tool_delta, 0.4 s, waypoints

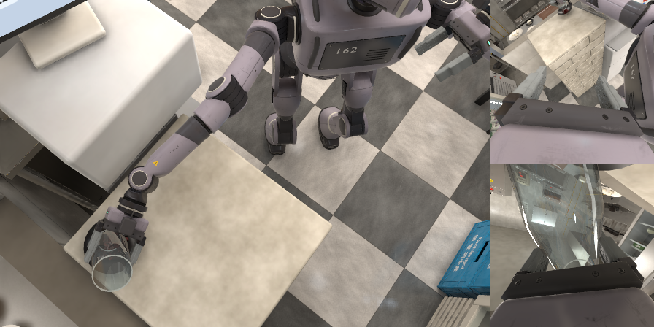R -319 991 44, -36 13 -92, 83 49 -26, 86. L 431 848 492, -76 51 -39, -17 42 89, 94. Camera 1128, 0 96 28, 100 0 0

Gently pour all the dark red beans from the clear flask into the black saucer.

R496503500499500484490 L500500500
